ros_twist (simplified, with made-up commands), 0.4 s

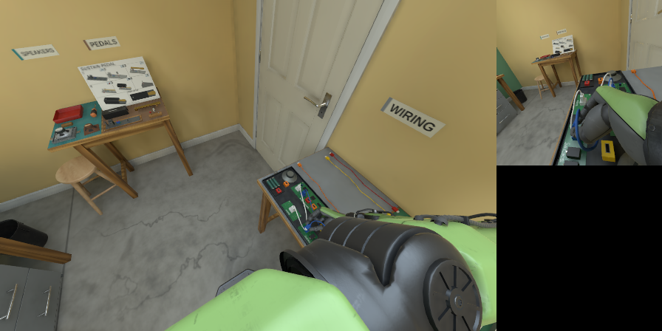R 195 -374 46, 6 71 -70, 99 -10 -2, 2, tips 18 36 124, 15 60 126, 7 45 62, -10 43 56. Base. Head -29 52. Camera 116 -36 737, 55 -30 -78, -48 -88 0

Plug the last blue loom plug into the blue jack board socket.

twist: {linear: {x: 0.001, y: -0.001, z: 0.008}, angular: {x: 0.04, y: 0.01, z: 0.03}}
gripper: {position: 0.000}
thumb: {thumb_x: -0.003, thumb_y: 0.001, thumb_z: 0.000}
index: {index_x: 0.000, index_y: 0.000, index_z: 0.000}
middle: {middle_x: 0.000, middle_y: 0.000, middle_z: 0.000}
ring: {ring_x: 0.000, ring_y: 0.000, ring_z: 0.000}
cmd_vel: {linear: {x: 0.000, y: 0.000}, angular: {z: 0.000}}
head: {pan: 0.00, tilt: 0.00}
